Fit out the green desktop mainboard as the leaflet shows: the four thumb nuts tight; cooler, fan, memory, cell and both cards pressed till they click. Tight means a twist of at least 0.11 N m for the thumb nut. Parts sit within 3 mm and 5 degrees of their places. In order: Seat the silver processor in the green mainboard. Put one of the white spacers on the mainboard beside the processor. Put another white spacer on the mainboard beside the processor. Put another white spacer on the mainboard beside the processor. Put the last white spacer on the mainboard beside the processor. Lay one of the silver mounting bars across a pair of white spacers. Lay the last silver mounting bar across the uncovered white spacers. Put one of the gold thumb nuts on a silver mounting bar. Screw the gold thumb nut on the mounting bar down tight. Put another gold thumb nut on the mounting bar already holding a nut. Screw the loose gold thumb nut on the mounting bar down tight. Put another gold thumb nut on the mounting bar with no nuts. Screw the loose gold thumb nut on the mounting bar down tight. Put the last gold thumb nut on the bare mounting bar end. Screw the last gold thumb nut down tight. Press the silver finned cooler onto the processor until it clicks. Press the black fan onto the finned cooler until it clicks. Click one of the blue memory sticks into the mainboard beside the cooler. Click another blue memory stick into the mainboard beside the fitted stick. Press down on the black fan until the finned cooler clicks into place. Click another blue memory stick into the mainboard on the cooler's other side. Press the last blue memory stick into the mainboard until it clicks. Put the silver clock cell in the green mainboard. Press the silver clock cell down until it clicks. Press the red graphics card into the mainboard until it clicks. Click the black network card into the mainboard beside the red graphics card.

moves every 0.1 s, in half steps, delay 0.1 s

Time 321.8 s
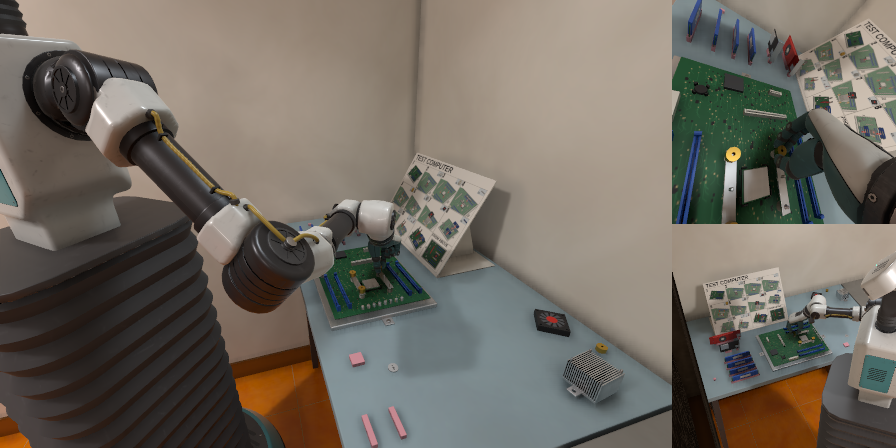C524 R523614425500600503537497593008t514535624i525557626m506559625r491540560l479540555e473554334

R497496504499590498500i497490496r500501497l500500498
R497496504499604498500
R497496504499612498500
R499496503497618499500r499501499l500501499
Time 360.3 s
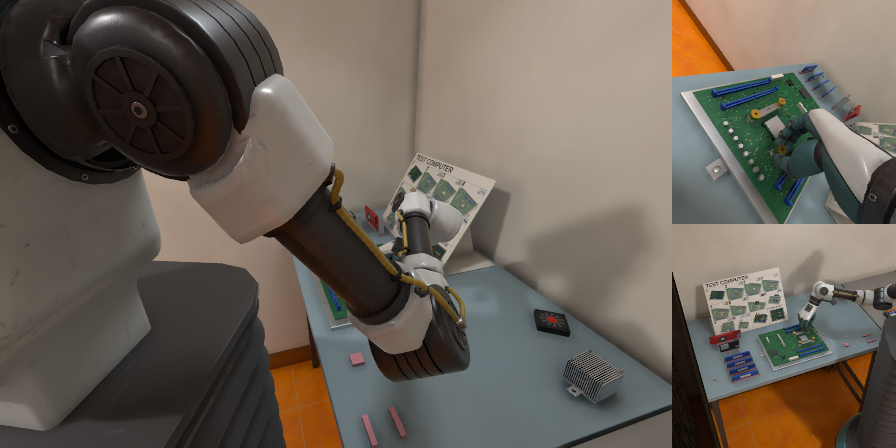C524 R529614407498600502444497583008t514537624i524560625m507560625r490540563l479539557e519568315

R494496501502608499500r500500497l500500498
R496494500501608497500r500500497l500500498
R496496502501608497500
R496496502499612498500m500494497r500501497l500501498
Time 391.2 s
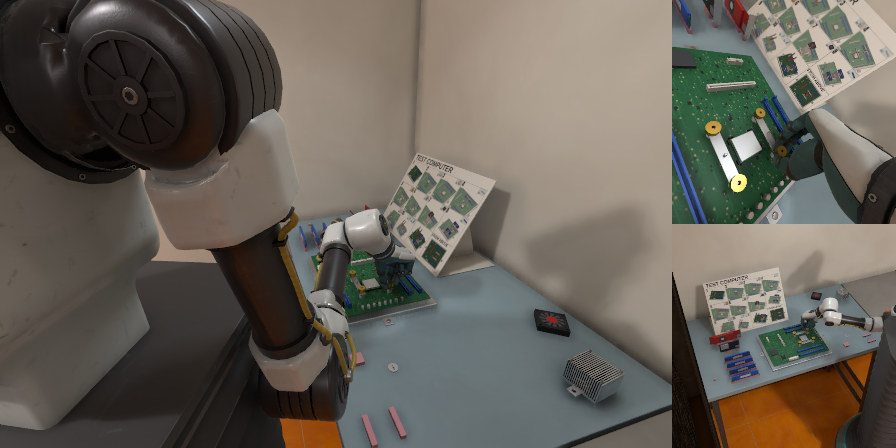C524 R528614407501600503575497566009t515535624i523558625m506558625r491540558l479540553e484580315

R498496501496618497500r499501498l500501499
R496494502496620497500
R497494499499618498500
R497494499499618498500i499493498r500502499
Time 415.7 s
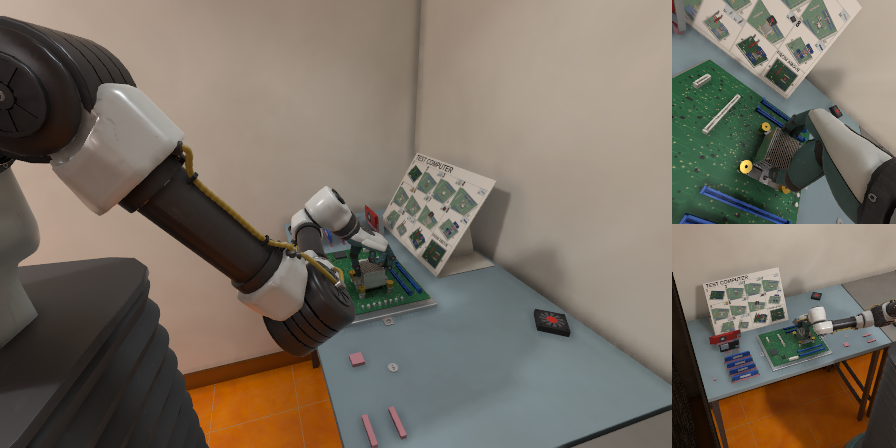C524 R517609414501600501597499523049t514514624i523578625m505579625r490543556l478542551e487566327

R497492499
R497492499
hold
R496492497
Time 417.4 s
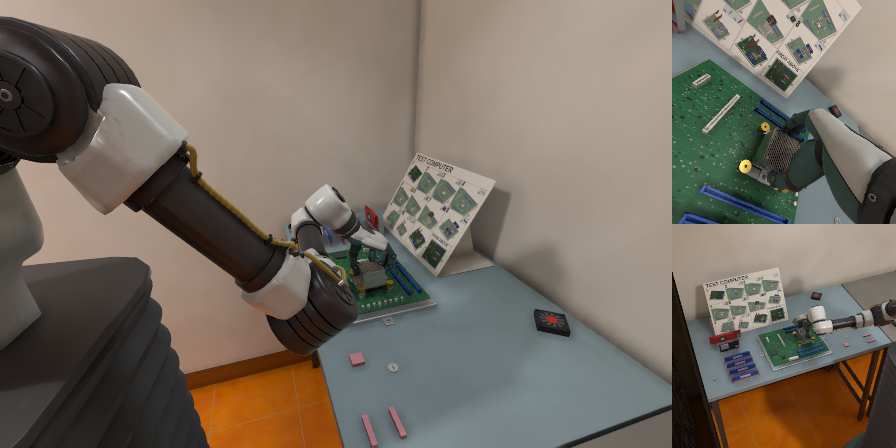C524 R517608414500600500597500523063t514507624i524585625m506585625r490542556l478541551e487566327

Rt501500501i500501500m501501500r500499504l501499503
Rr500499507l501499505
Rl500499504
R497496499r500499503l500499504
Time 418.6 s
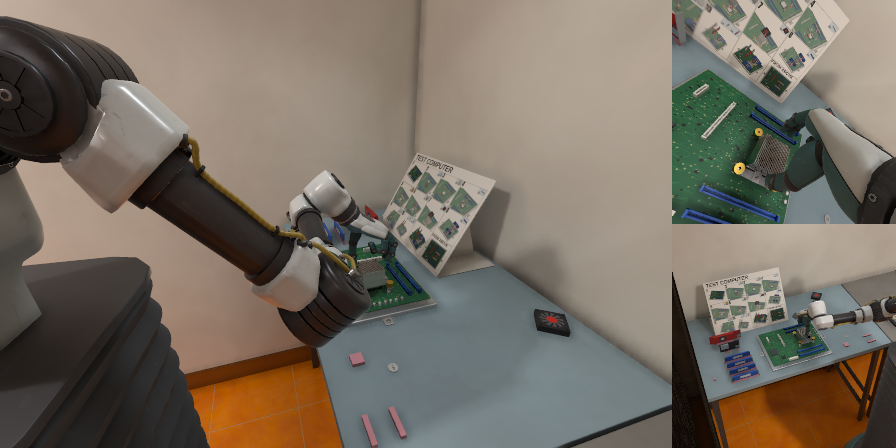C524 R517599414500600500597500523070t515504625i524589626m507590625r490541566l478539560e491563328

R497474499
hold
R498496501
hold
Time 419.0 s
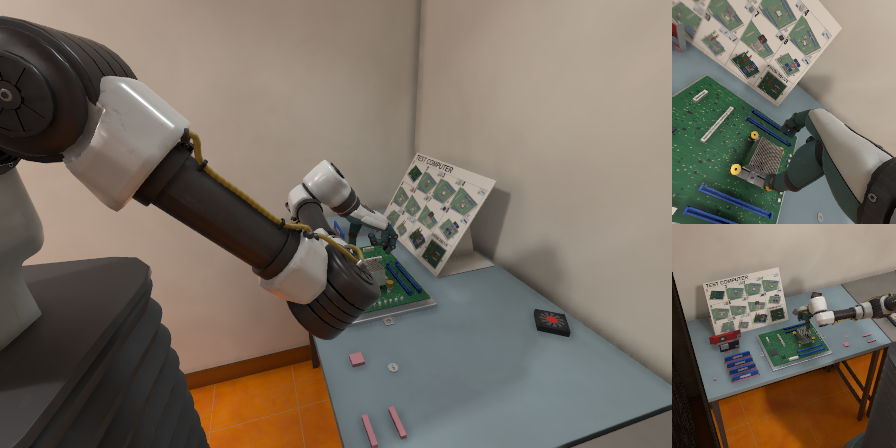C524 R517595414500600500597500523070t515504625i524589626m507590625r490541566l478539560e494560328

hold
B504497495
B513489483
B525480469
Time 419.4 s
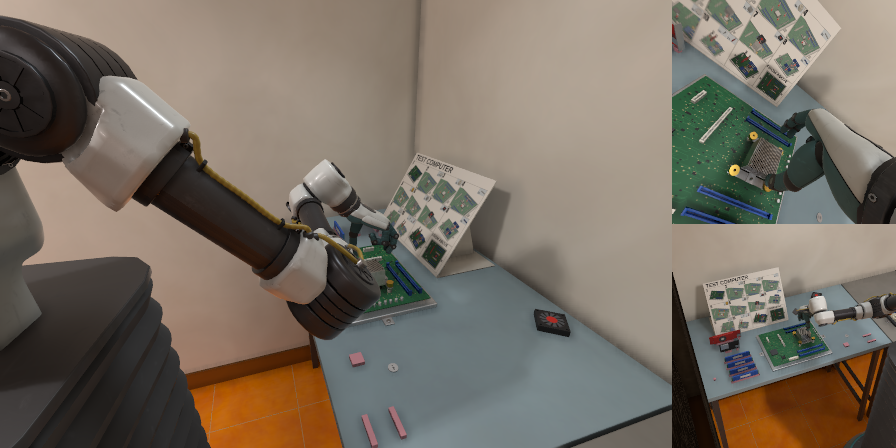C524 R518594414500600500598500522070t515504625i524589626m507590625r490541566l478539560e494560328

B534472457
B540467449
B543464446
B543464445
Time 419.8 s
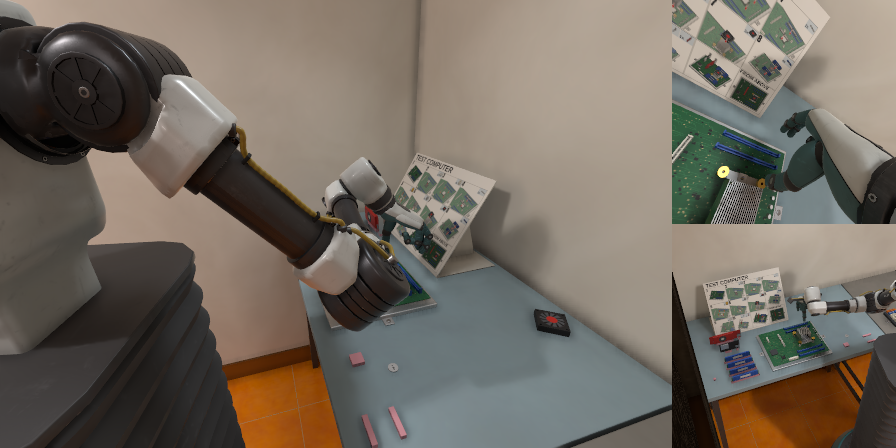C524 R541595413500600500600500509070t515504625i524589626m507590625r490541566l478539560e505561331

B537469452
B530475460
B522483472
B511492486
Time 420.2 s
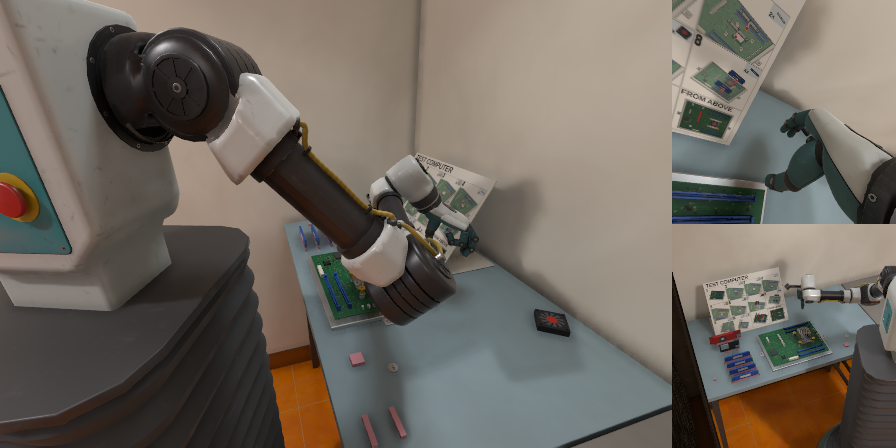C524 R565595409500600500600500496070t515504625i524590626m507590625r490541566l478539560e519560331

hold
hold
hold
hold
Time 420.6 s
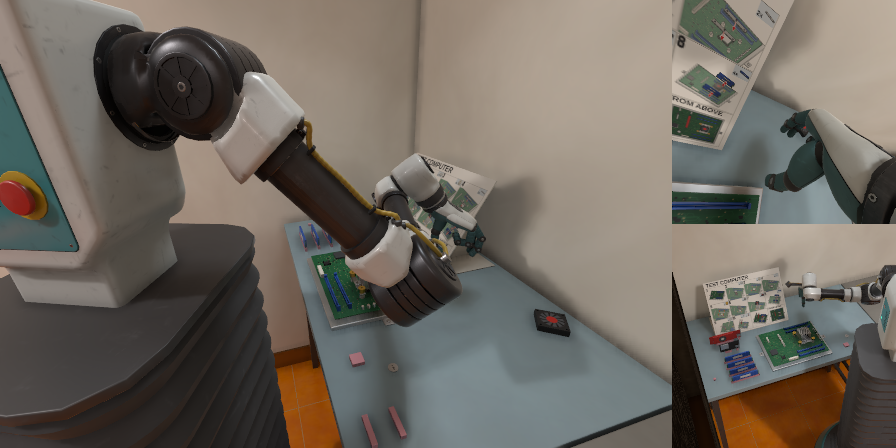C524 R566594408500600500600500495071t515504625i524590626m507590625r490541566l478539560e521560331

hold
hold
hold
hold
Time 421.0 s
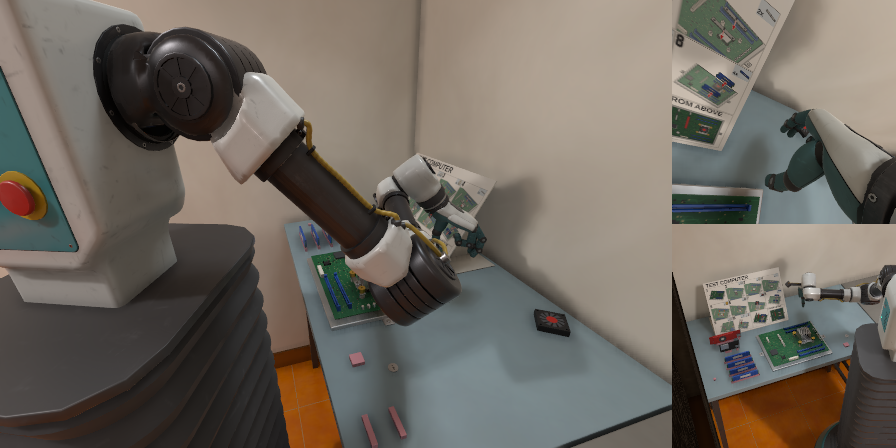C524 R567595408500600500600500495071t515504625i524590626m507590625r490541566l478539560e521560332

hold
hold
R516504488500504500500
R537512476500508500500
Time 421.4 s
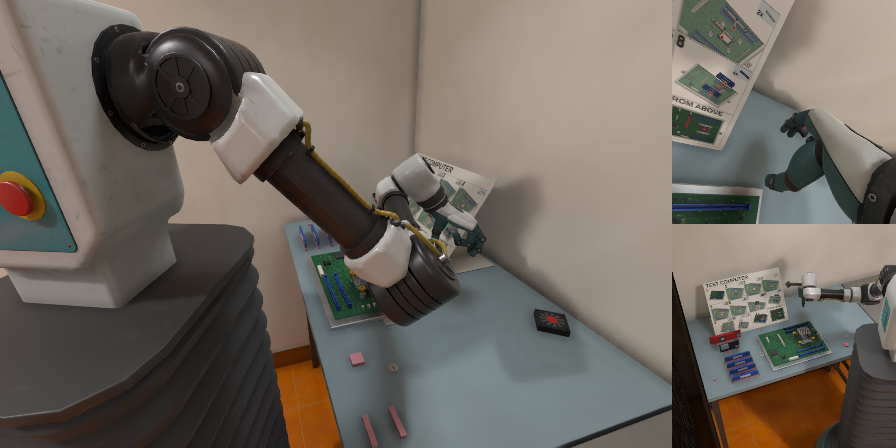C524 R566595408500600500600500495071t515504625i524590626m507590625r490541566l478539560e521560332

R559520461500514500500
R570524451500516500500
R580526444500518500500
R582528441500520500500
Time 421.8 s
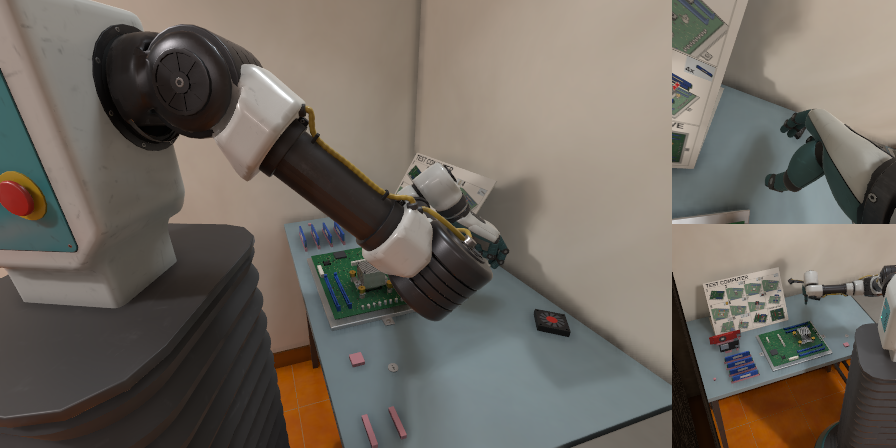C524 R578600400500600500599500486071t515504625i524590626m507590625r490541566l478539560e527554327

R585528442500520500500
R587530441499520498500
R585528442499520498500
R582528441501520497500
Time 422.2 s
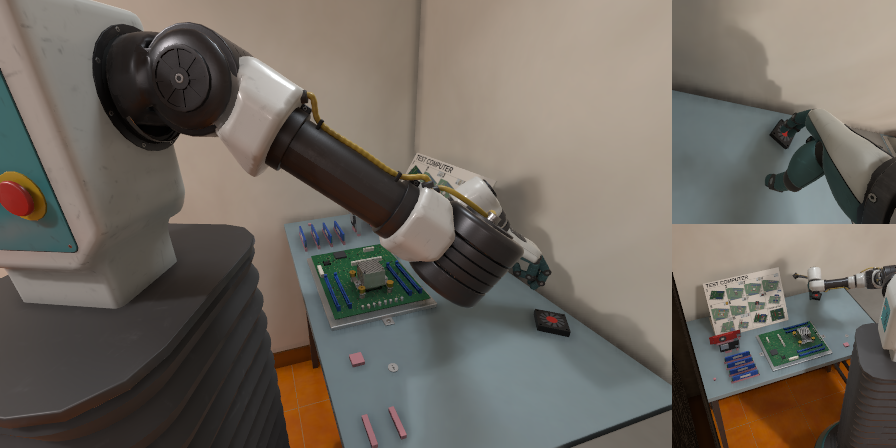C524 R596606389499600500596500473071t515504625i524590626m507590625r490541566l478539560e533546324

R576528446502518499500
R564530454500516500500
R540530472499512498500
R519530484
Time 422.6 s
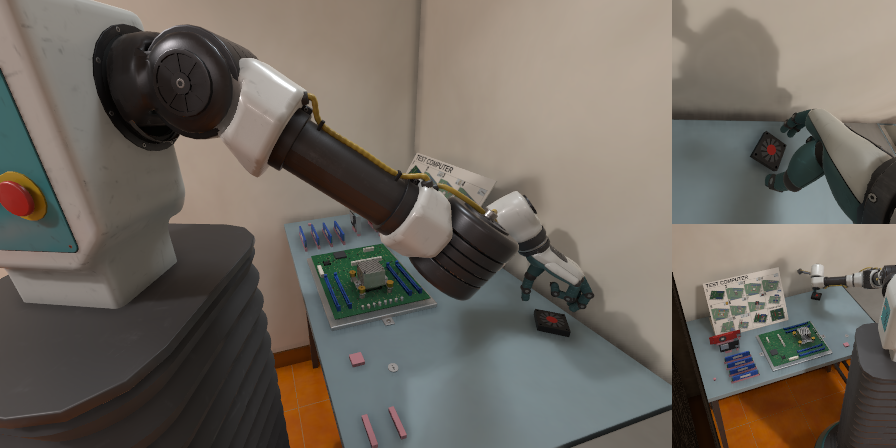C524 R610612378499600500592501461071t515504625i524590626m507590625r490541566l478539560e533546327

R505518496499502498500
R497506499
R496496502
hold
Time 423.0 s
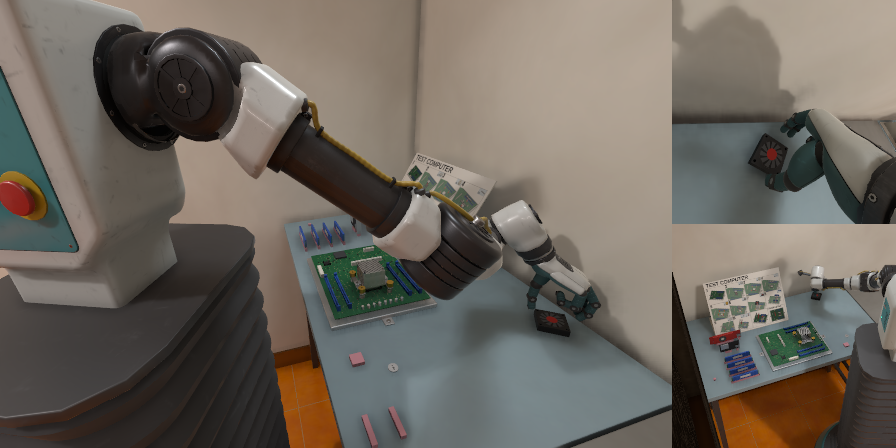C524 R612616377500600500592500460071t515504625i524590626m507590625r490541566l478539560e531549331

hold
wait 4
R498510501
R499524503
R499532503500502500500
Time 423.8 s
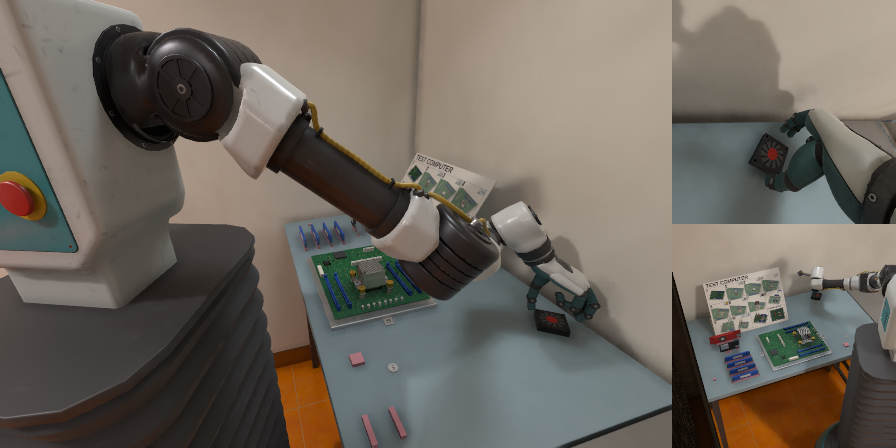C524 R612617377500600500592500460071t515504625i524590626m507590625r490541566l478539560e531550332

R499526503
R498520501
R496514500
hold
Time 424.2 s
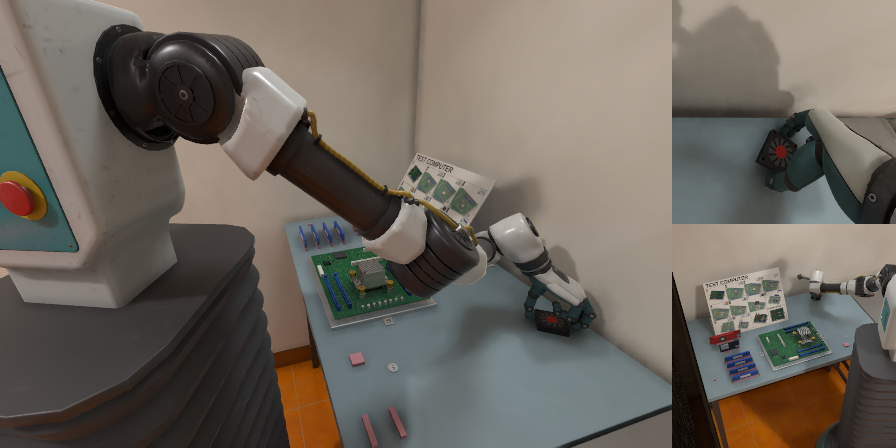C524 R612623378500600500591500459071t515504625i524590626m507590625r490541566l478539560e528554337

hold
R497496499
Rt500504500i500496500m500495500
hold
Ri500496500m500495500
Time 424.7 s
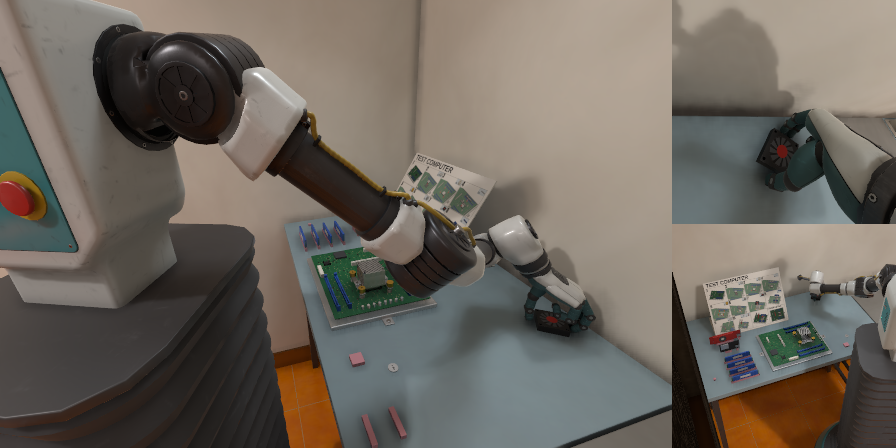C524 R612624378500600500591500459066t515506625i523587626m507587625r490541566l478539560e527554338

Rt500504500i500496500m500495500
Ri500496500m500495500
Rt499503500i500496500m500495500
Rt499504500i500495500m500495500
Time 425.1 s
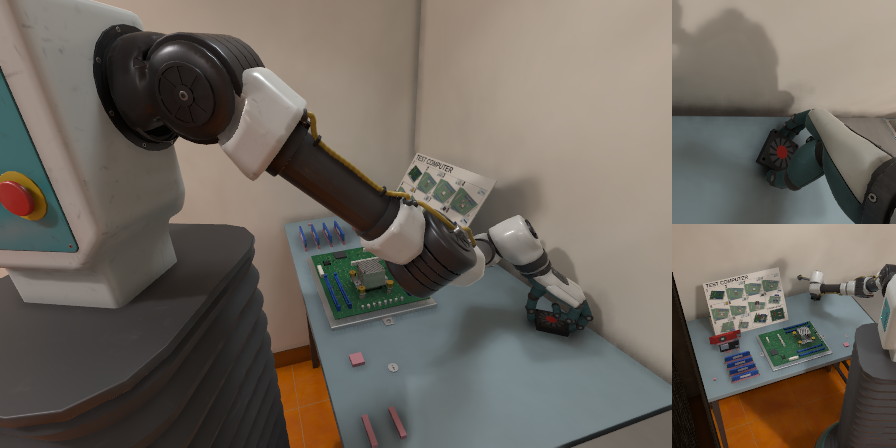C524 R612624378500600500591500459057t516510625i523582626m506581625r490541566l478539560e527554338

Rt500499500i500495500m500500499
Ri500499500m500501500
Rt501517498i500493499m500491498r500500499l501501499
Rt502536493i499485498m499483496r500500497l501501497
Rt504548485i498477495m499477492
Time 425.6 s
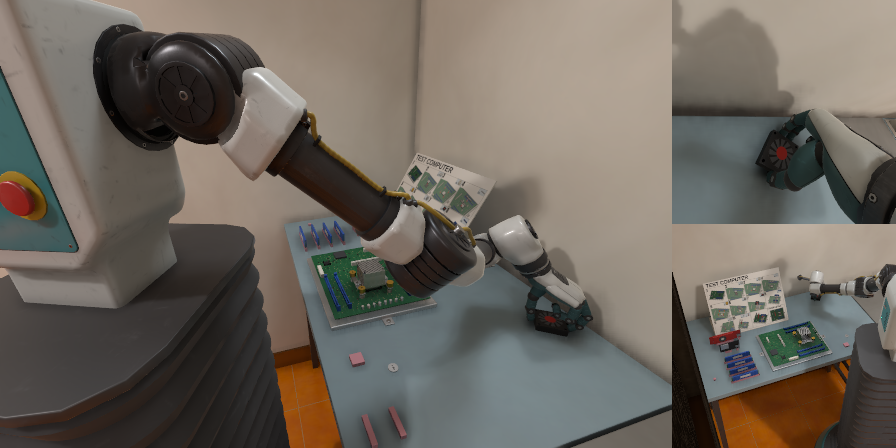C524 R612624378500600500591500459055t515510625i524579626m507580625r490541566l479539559e527554338

Rt504546486r500500497l501500497
Rt504547485i498475494m499474492r500500497
Rt504547484r500500497l500500498
Rr500500497l500500498
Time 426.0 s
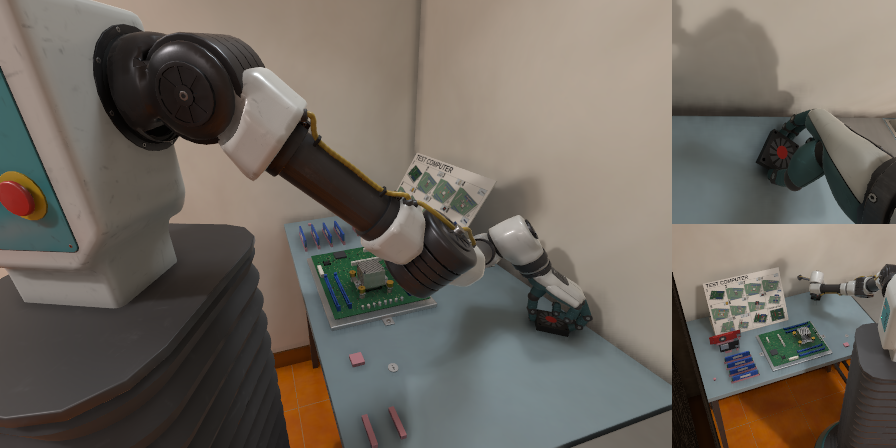C524 R612624378500600500591500459052t515512625i524579625m506579625r490540562l479539556e527554338

hold
Rr500501497l500501498
hold
R497494499
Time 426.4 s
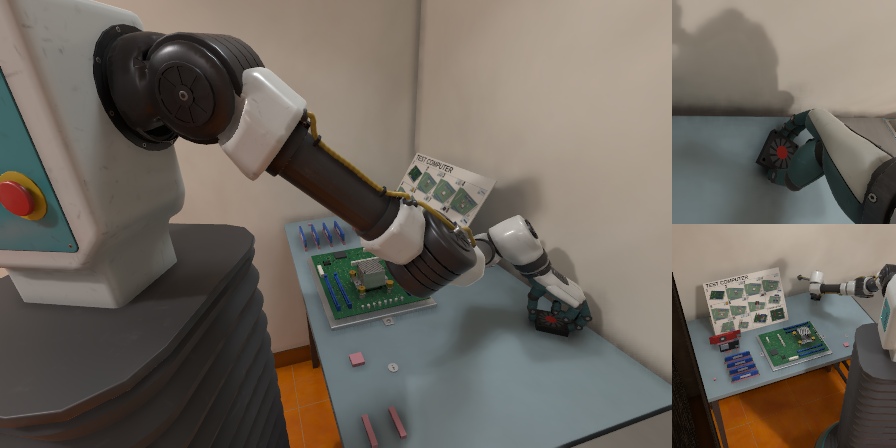C524 R612624378500600500591500459051t515512625i524579625m506579625r490541558l479540553e527554338

Rr500501498l500501499
hold
hold
R496480500r499501499l500501499
R496462500
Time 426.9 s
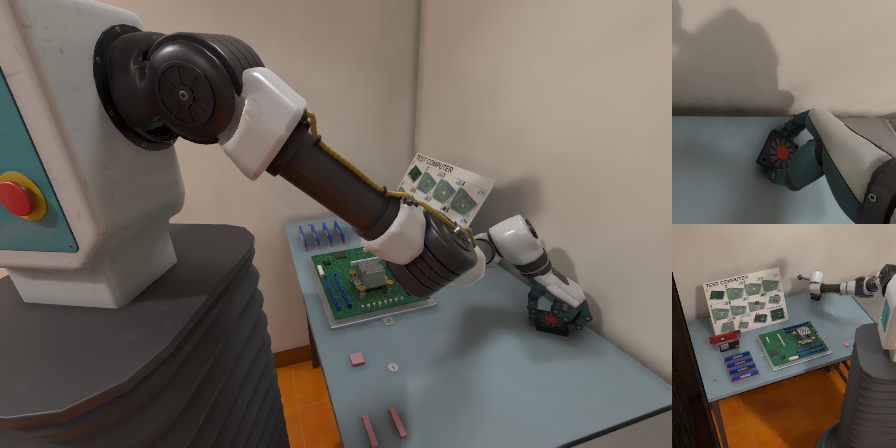C524 R612624378500600500591500459051t515512625i524579625m506579625r490542556l478541552e527554338

R497442499
R499436498
R497452499
hold
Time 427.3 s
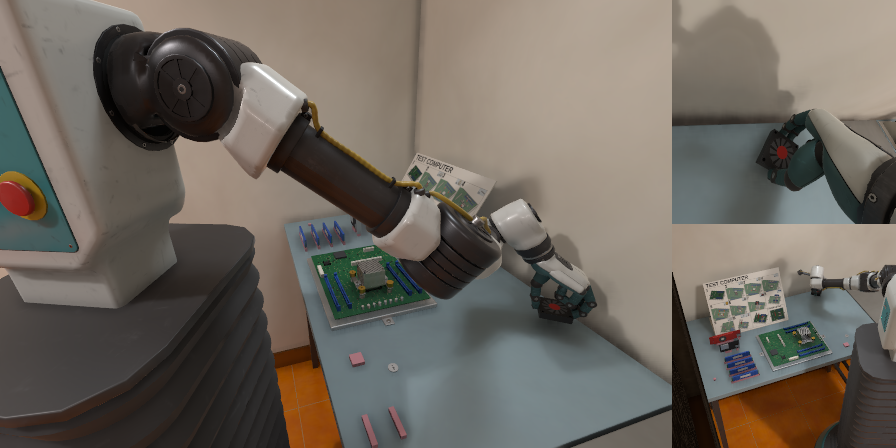C524 R612614378500600500591500459051t515512625i524579625m506579625r490543556l478542551e531550332

hold
R498496501
hold
B498502502
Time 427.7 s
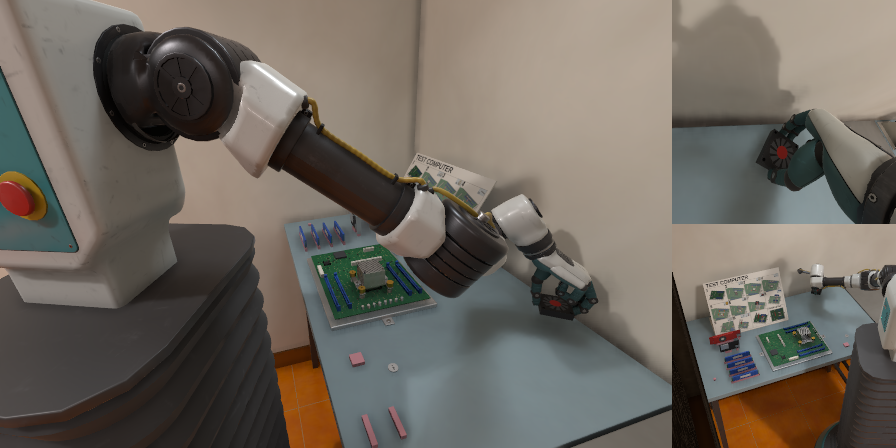C524 R612613378500600500591500459051t515512625i524579625m506579625r490543556l478542551e532548330

B492510507
B482521515
B474530521
B468536526
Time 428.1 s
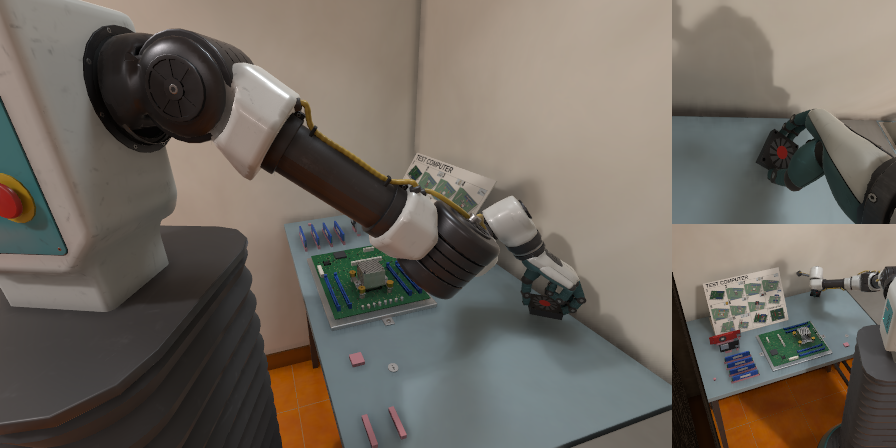C524 R606614380499600500592501462051t515512625i524579625m506579625r490543556l478542551e528548330

B465539528
B466538528
B471534524
B477526519
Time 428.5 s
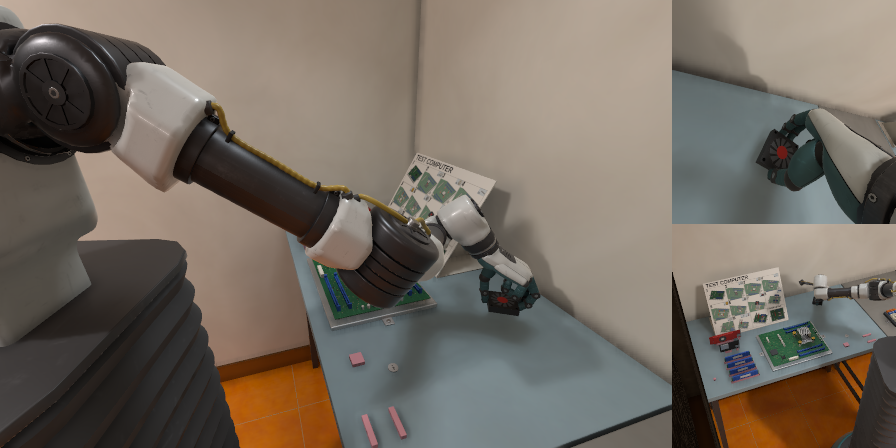C524 R583612382500600500595500469051t515512625i524579625m506579625r490543556l478542551e512548327

B486516511
hold
hold
hold
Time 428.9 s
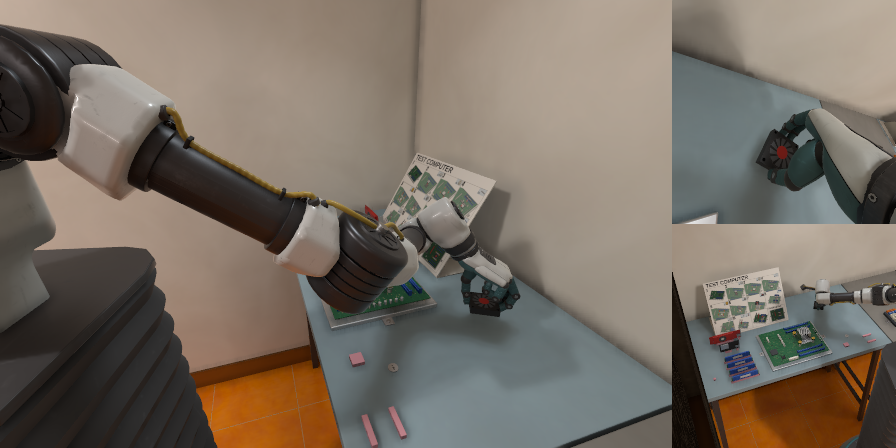C524 R576613382500600500596500471051t515512625i524579625m506579625r490543556l478542551e503548326

hold
hold
hold
hold
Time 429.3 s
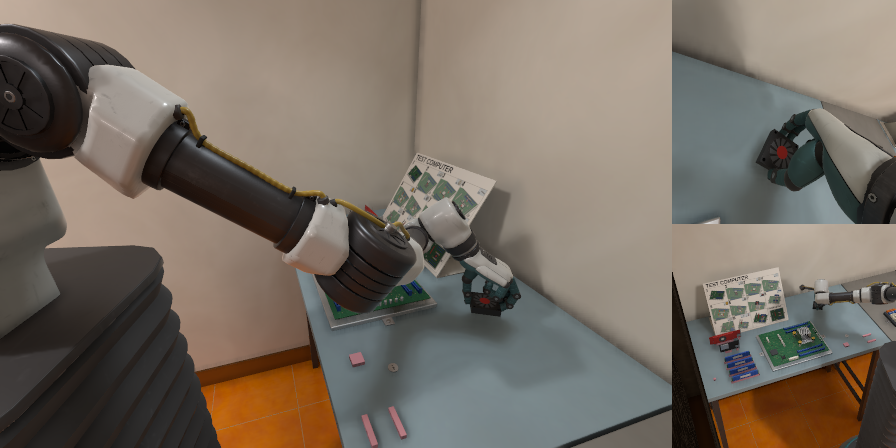C524 R577613383500600500596500471051t515512625i524579625m506579625r490543556l478542551e504548325

hold
hold
hold
hold
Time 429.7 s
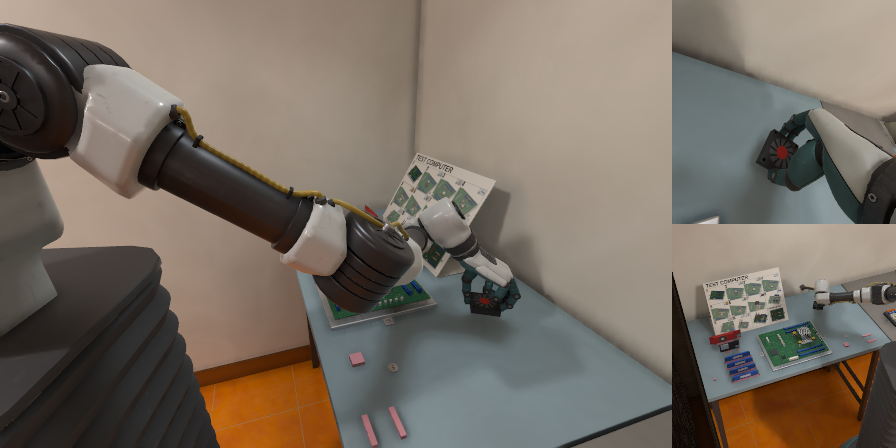C524 R577613383500600500596500471051t515512625i524579625m506579625r490543556l478542551e504548325

R477488509500496500500
R458480518500490500500
R435470531500484500500
R421466538500480500500
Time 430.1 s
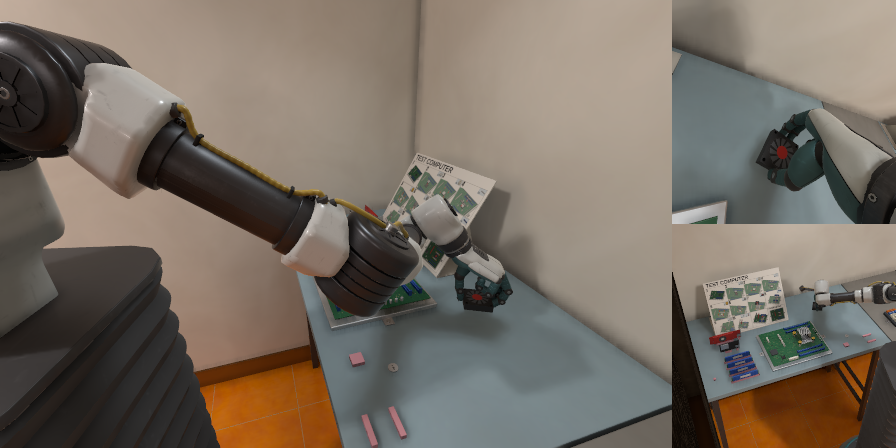C524 R572611385500600500597500475051t515512625i524579625m506579625r490543556l478542551e504547323

R411462545500476500500
R406462549500476500500
R406462549500476500500
R404462550501476502500
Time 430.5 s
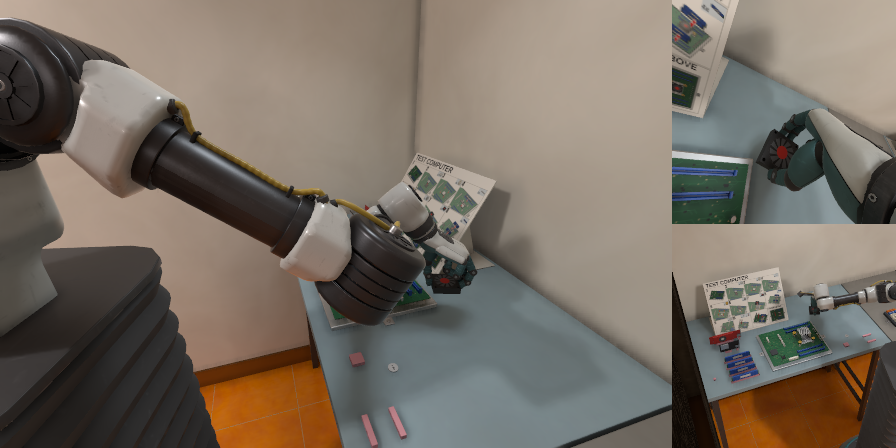C524 R555605394501600500600499490051t515512625i524579625m506579625r490543556l478542551e505546319

R404462550498474501500
R404464550498476501500
R401470552500474500500
R403476551501476502500
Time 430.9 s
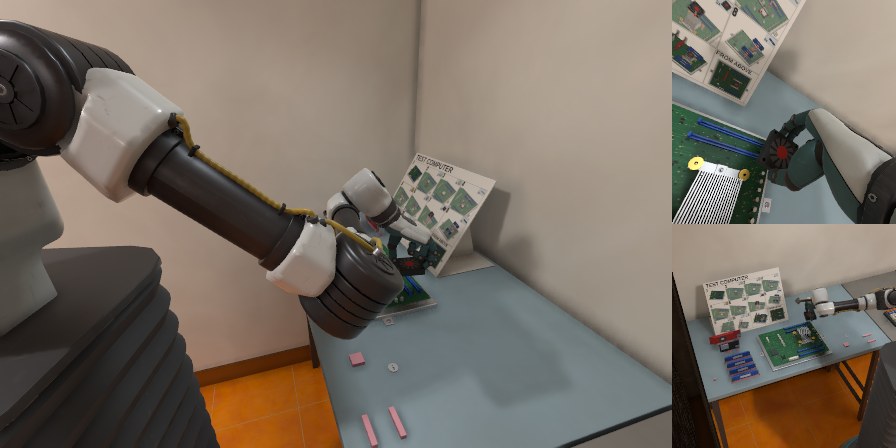C524 R537598404501600500600499507051t515512625i524579625m506579625r490543556l478542551e500553321

R411486545501478502500
R421494540500480500500
R443506529500486500500
R463514520500490500500
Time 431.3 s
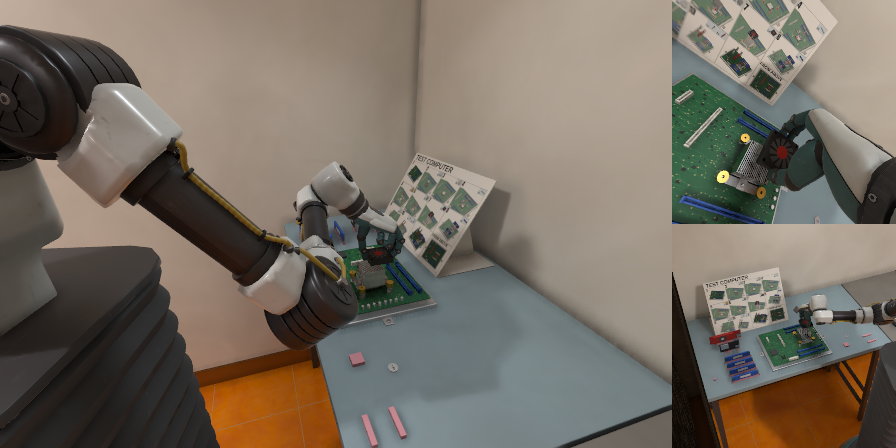C524 R520596412500600500598500522051t515512625i524579625m506579625r490543556l478542551e487565327

R484512508
hold
R497498499
hold
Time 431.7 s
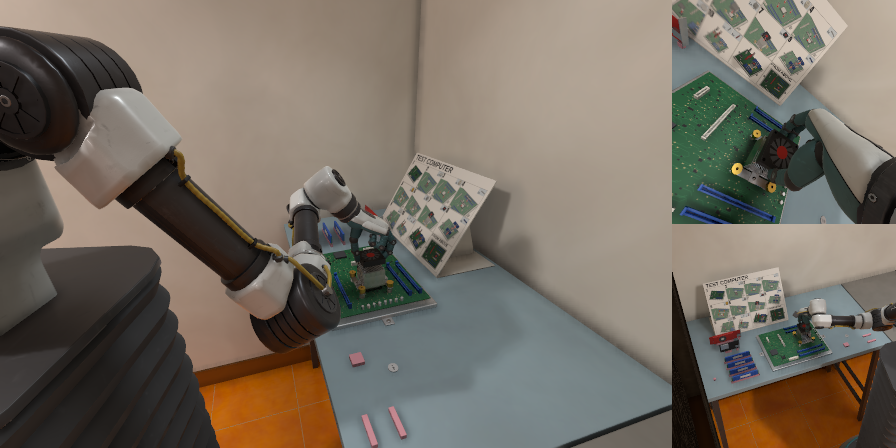C524 R517598414500600500597500525051t515512625i524579625m506579625r490543556l478542551e481568330

hold
hold
hold
hold
R497498499
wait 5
R498500501
R498502501
R498506501
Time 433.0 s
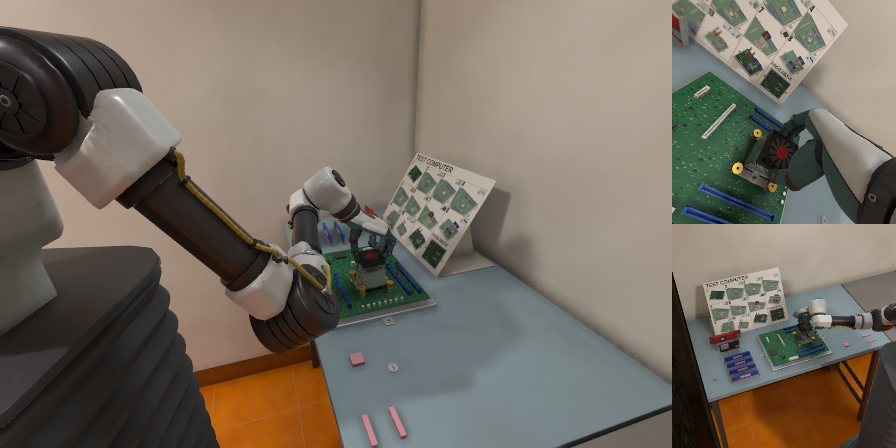C524 R517599414500600500597500524051t515512625i524579625m506579625r490543556l478542551e481568330

R498506501500498500500
R498508501
R498508501t503547484i497475494m500475491
R498508501
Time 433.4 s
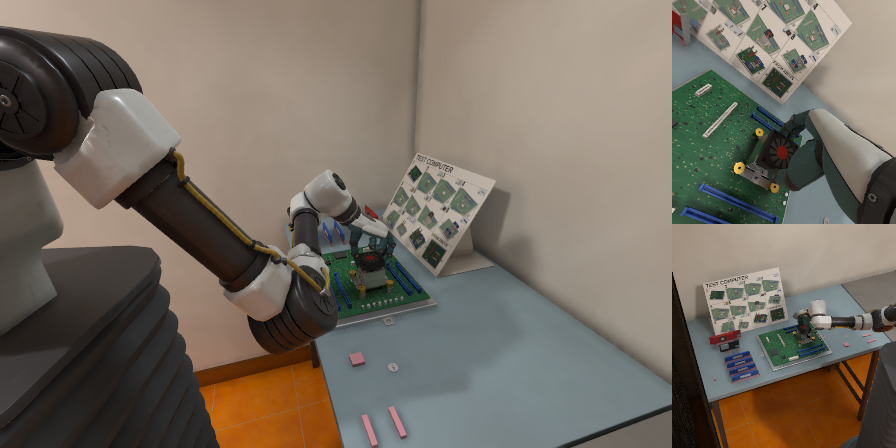C524 R517601414500600500597500525051t515512625i524579625m506579625r490543556l478542551e481569330

R499506498
R499506498
R497508499
R498506501
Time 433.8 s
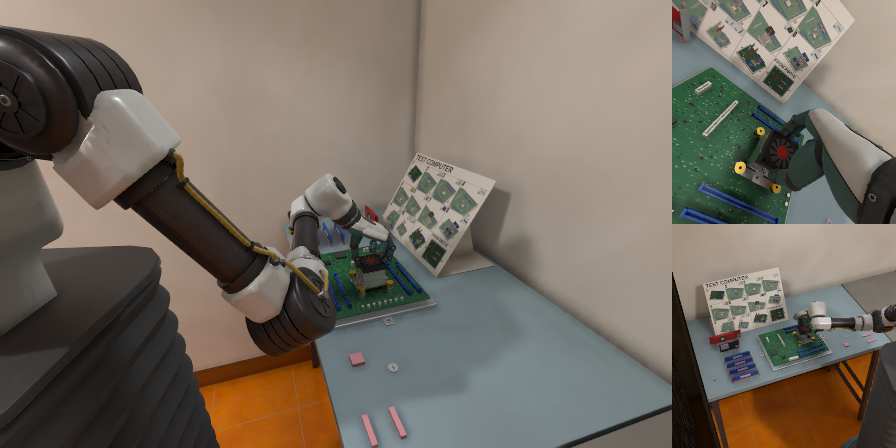C524 R517603414500600500597500525051t514512625i523579625m507579625r490543556l478542551e480569329

hold
R497496499
hold
hold
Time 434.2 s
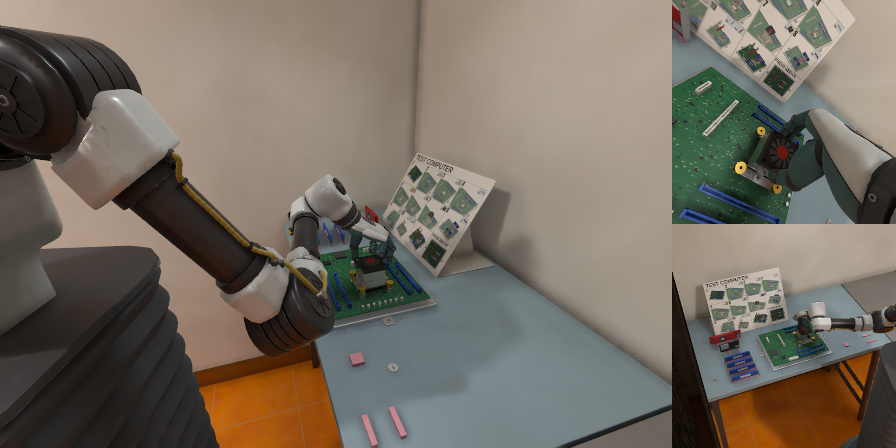C524 R517603414500600500597500525051t514512624i523579625m507579625r490543556l478542551e480569329

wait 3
R497500499
R497504499
R497508499
R497510499
